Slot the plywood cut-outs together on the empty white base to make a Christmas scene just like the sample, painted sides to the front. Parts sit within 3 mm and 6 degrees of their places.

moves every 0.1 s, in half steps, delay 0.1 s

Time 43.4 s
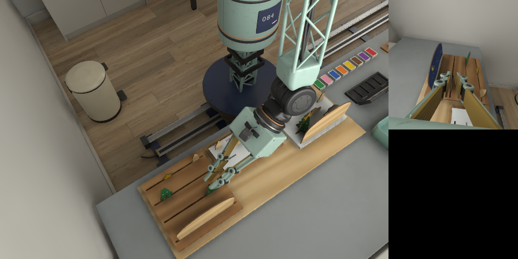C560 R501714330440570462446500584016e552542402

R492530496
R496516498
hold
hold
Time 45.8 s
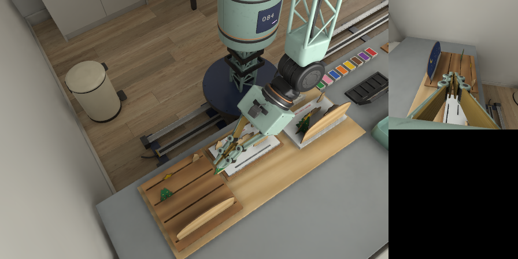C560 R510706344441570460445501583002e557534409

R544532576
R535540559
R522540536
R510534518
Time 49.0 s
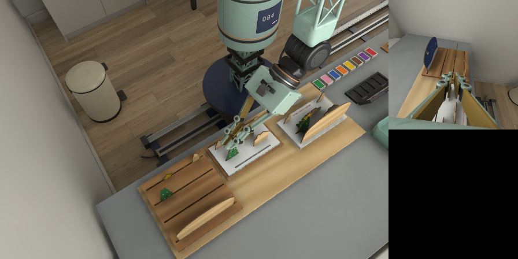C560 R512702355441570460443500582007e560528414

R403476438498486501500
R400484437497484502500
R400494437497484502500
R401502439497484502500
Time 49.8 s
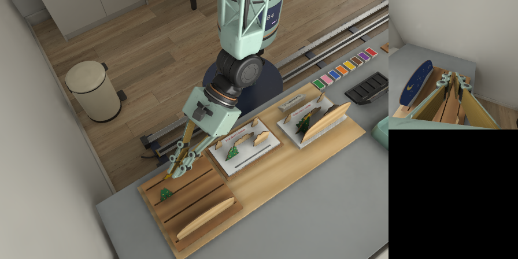C560 R473698331448569450430499572007e526529415

R483518490
R494512494498498501500
R500506500
hold
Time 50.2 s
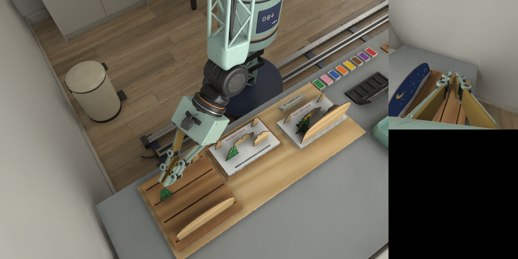C560 R468702328449569449429500571007e521533413

R500502500
hold
R500502500500502500509
R499510498500510500500
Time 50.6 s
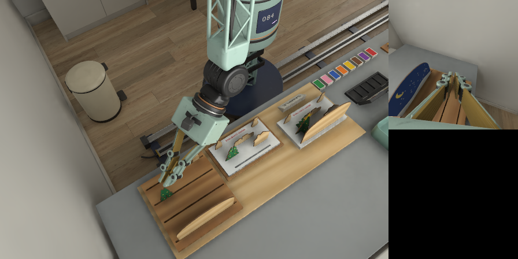C560 R468702328449568448429500570007e521534412

R495520496500520500500
R493532493500530500500
R493538493501532502500
R494542492501522502500
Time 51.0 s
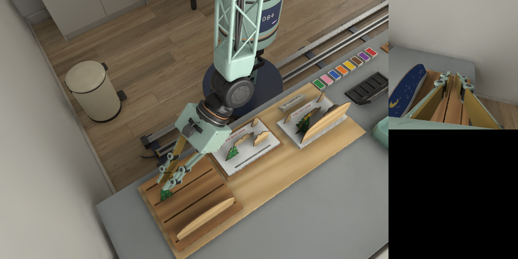C560 R467707327442569456440501580016e524538408

R493540493
R493526497498502501500
R498516497
hold
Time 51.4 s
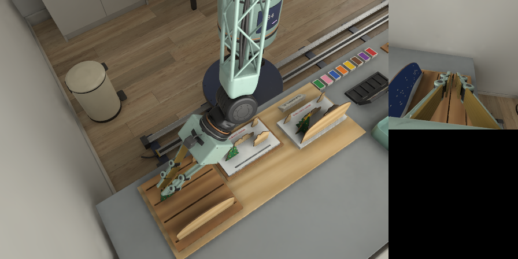C560 R466714326439568461446500584016e526546403

hold
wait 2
R500500500500500500484
hold
hold
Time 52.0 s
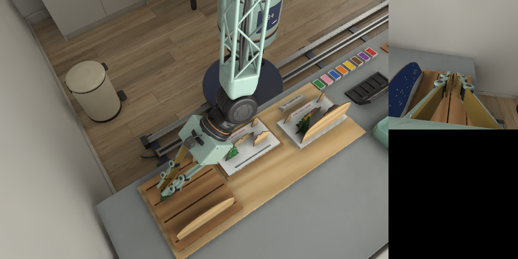C560 R466714326439568460446500584016e526547402

hold
hold
hold
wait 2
R500486500
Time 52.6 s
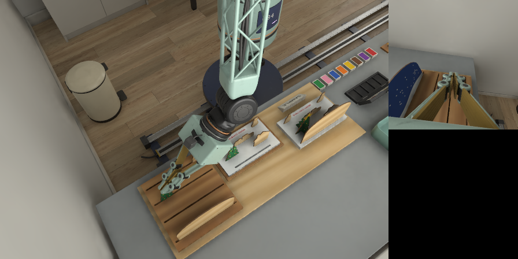C560 R466714326439568460446500584002e526547402

R500470500
R505450504502498499500
R511442509502496499500
R526442521500484500500
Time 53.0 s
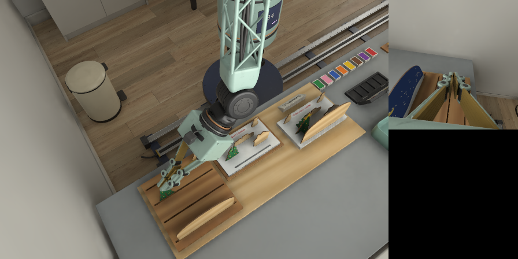C560 R466707326439568460445500584002e526542405

R542452530500472500500
R543466531500462500500
R539476529500460500500
R535482527501460497500
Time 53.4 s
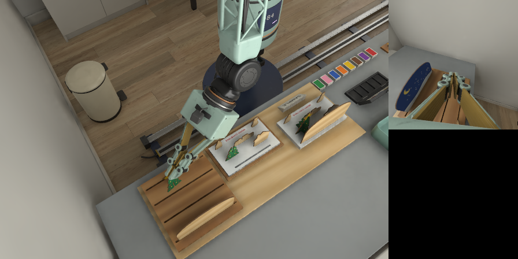C560 R473698331446568450432499573002e527530414

R537482526501458497500
R537482526501458497500
R537486526501458497500
R538486525501458497500
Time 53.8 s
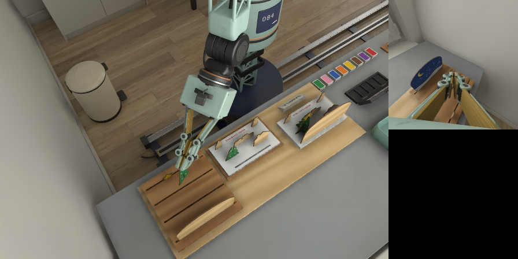C560 R481694337463568436413499549002e521524421

R537486526501456497500
R538488528501456497500
R538488528499456496500
R540488526499456496500
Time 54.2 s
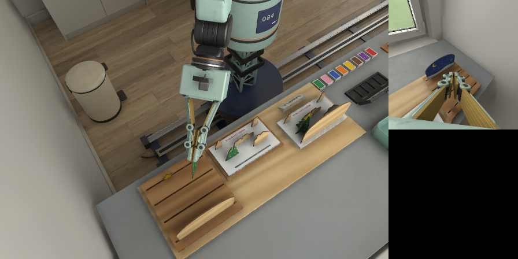C560 R488691342480568430403498526002e514519428

R538488528499456496500
R539490529501456497500
R539490529501456497500
R539492529501456497500
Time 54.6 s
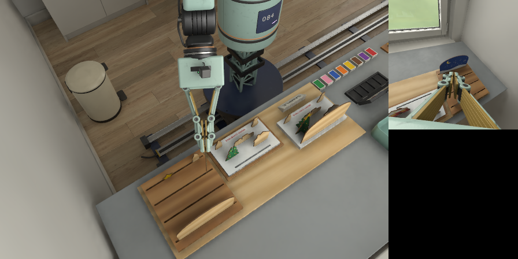C560 R497688348503568427400498494002e506516434

R539492529501456497500
R539494529501456497500
R542496530502456496500
R549500537501460494500
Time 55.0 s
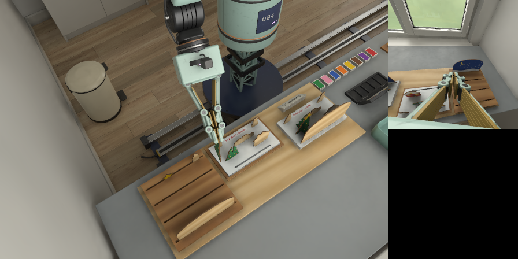C560 R504687354521569430405498469002e500514439

R554506541499464496500
R543518531499476498500
R525528519501486497500
R511524509
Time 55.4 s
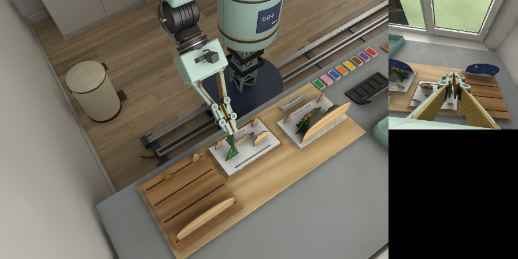C560 R514688361538568437415499447002e497516439

R502514503
hold
R500502500501500502500
hold
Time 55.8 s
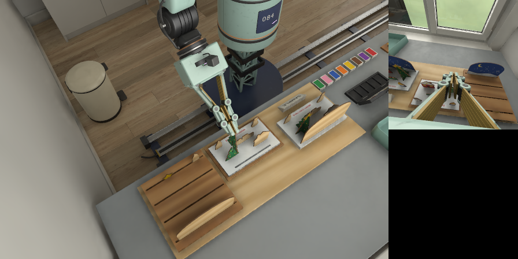C560 R515691362540568438416500446002e495519437

hold
R502506499
R502510499
R500516500
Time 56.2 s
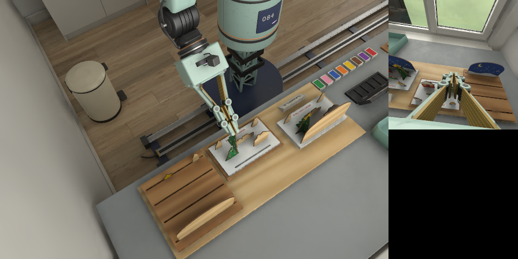C560 R515692362539568439416500446002e495518437

R500520500
R500526500
R500532500
R500530500
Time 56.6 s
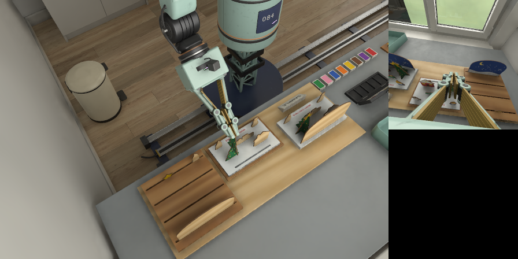C560 R515696362540568439416500446002e494522434

R499526498
R500522500
R500520500
R500522500
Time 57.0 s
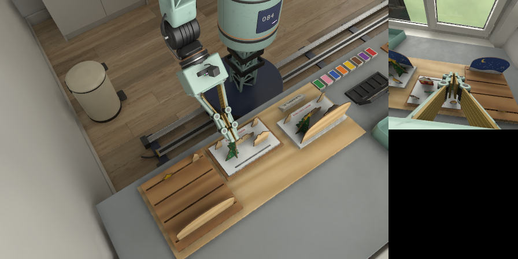C560 R515702362540568439416500446002e491527430

R500526500
R500530500
R500530500
R500526500
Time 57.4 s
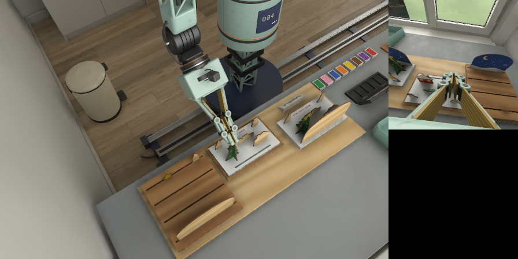C560 R515707362540568439416500446002e489531427

R500522500
R498514501
R500508500
hold
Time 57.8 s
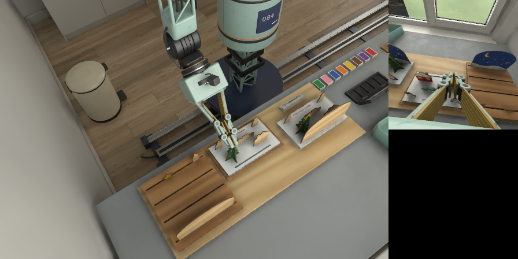C560 R515711362539568438416500446002e488536424

hold
hold
R500502500500500500510
hold
hold
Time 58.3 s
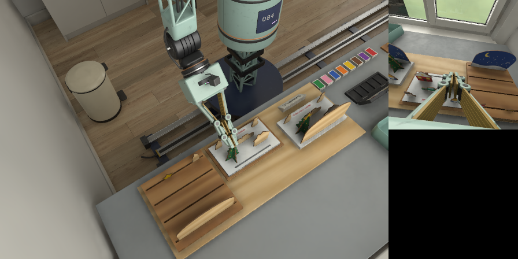C560 R515711362539568438416500446003e488536424

hold
R500492500
R500478500
R498462501
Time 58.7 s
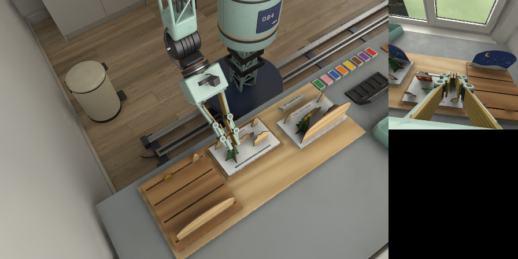C560 R515711362539568438416500446016e488536424

R497448499
R484448494500506500500
R464462486500516500500
R450482483502526499500
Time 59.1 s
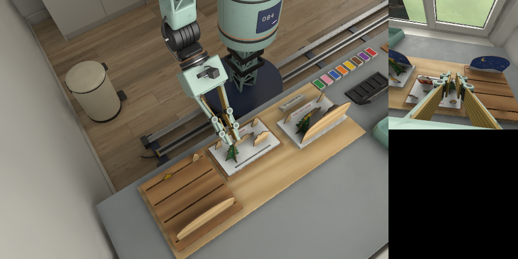C560 R514702361538568438415500447016e491527430

R449496481502534499500
R453502484500538500500
R457508486498540501500
R457510486499540503500
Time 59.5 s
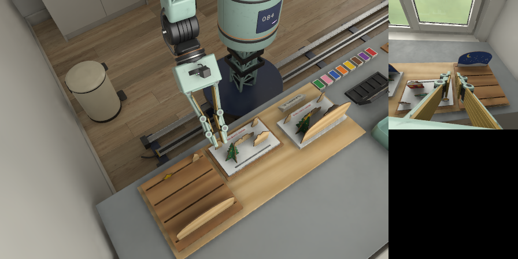C560 R504699358525569432406501466016e492525432

R458510485501540502500
R458512485501542502500
R459512486501542502500
R459514486502542503500
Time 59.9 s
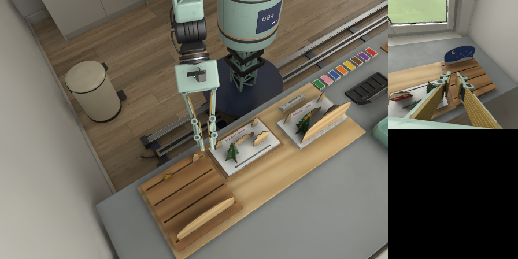C560 R495701355507569428400502492016e496526429

R459514486501542504500
R459516486501542504500
R459516486502542503500
R459516486502542503500
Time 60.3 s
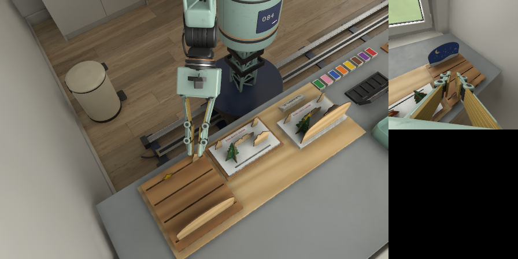C560 R488704353489569429401502516016e503528423

R459518486502542503500
R461520488502542503500
R462520487502542503500
R462524487502542503500
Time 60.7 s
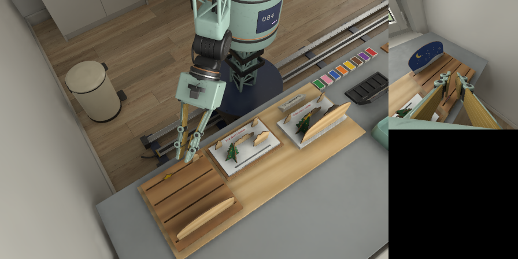C560 R479707349469570436411502546016e510531418

R458530485502540503500
R459534486502534503500
R469534490502522503500
R483526492
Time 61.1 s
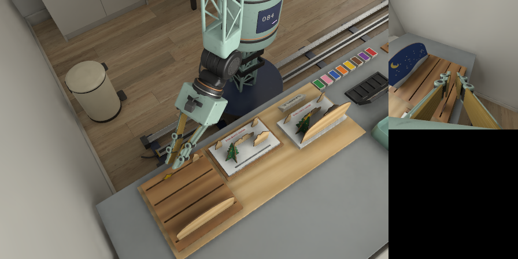C560 R470713346453571447426501567016e515537411

R492516496499504503500
R497506499
hold
hold
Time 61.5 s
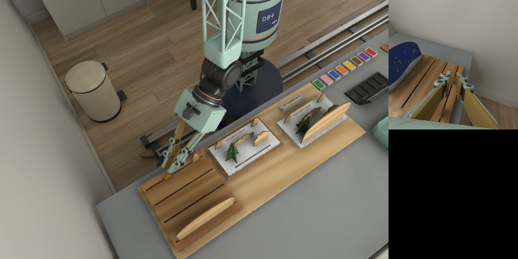C560 R468716345450570449429500570016e516541408

hold
R499512498500510500500
R495522496500520500500
R493532493500530500500
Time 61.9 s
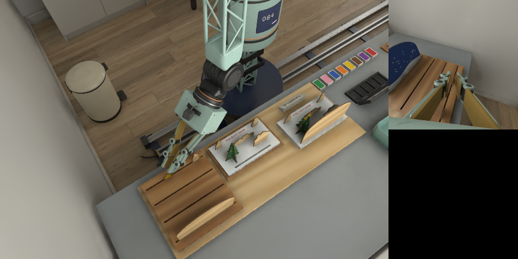C560 R467717345449570450430500572016e516542408

R491532494501532502500
R494536494501522502500
R494536494
R493526497
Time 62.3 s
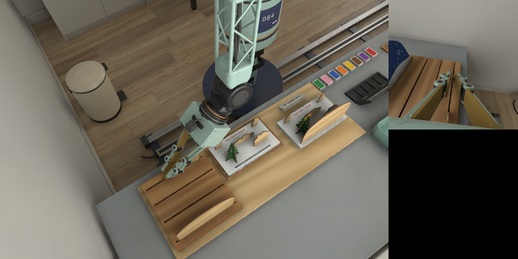C560 R466725344440570461445500584016e521549401

R497516495
hold
hold
hold
R500500500500502500484
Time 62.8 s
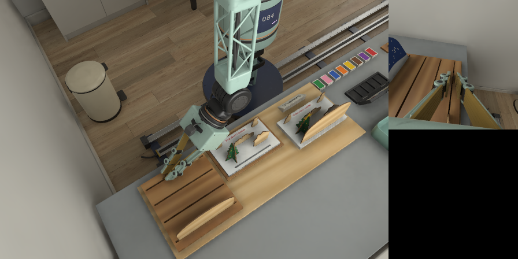C560 R465728343440570461445500584016e521553399

hold
hold
hold
hold
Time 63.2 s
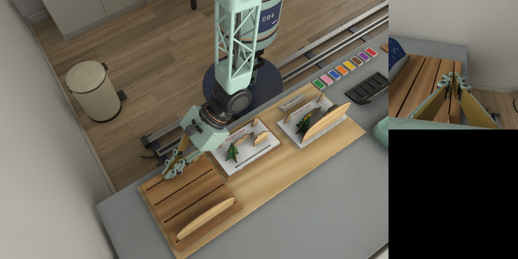C560 R465728343440570462446500584003e521553399

hold
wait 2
R500488500
R501472502
R504454502
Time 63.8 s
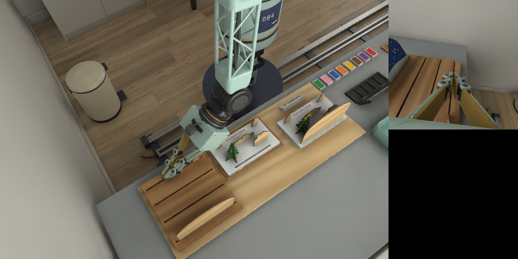C560 R465727343440570462446500584002e521553399

R509444503
R530440509
R554440516500500500500
R576444523
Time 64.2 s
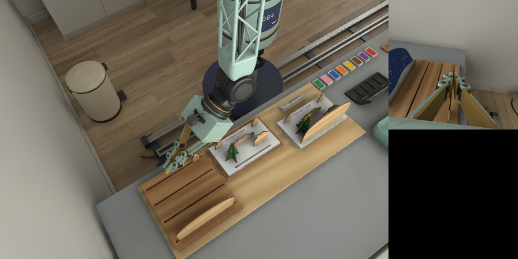C560 R469715345440570461446500584002e524543405

R584448525
R591452528
R592456530
R595462530
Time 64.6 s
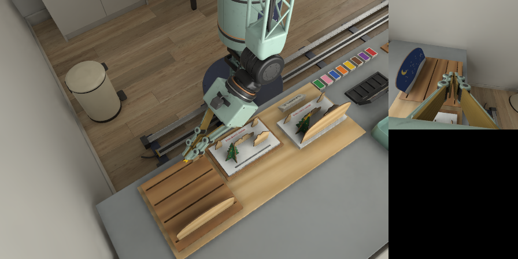C560 R487704350440570461446501584002e538532411

R597464529
R599470529
R599476529
R591488528
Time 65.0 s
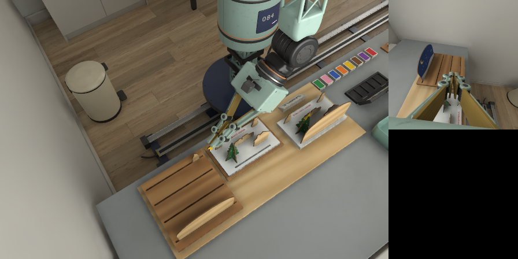C560 R507697356440570461446501584002e554524417

R576500523
R548516514
R523524506
R506522501
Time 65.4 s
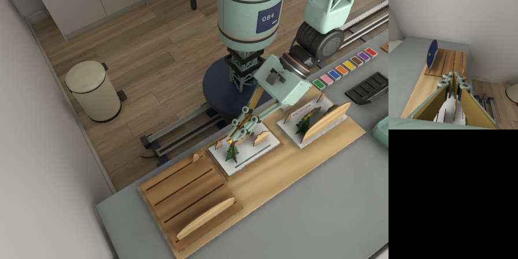C560 R520698360439569461446500584002e567523419

R500512500
hold
R500502500
hold
